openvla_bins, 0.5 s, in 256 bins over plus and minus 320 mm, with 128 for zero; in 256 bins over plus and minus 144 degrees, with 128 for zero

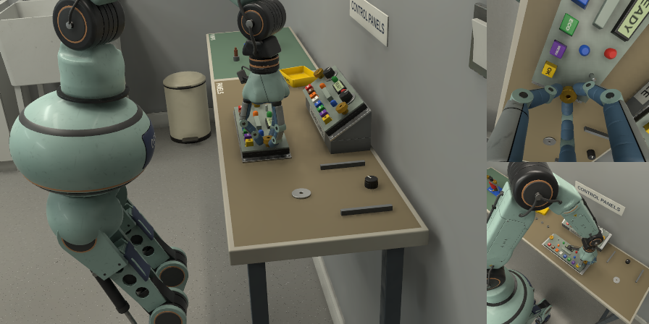R 53 -50 1258, 7 90 43, 100 -7 0, 18, tips 0 -17 146, 15 8 146, -15 7 146. Base. Camera 542, -7 -90 -43

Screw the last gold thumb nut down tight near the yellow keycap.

128 128 128 132 173 150 5 128 128 128 129 128 128 128 128 128 128 128 128
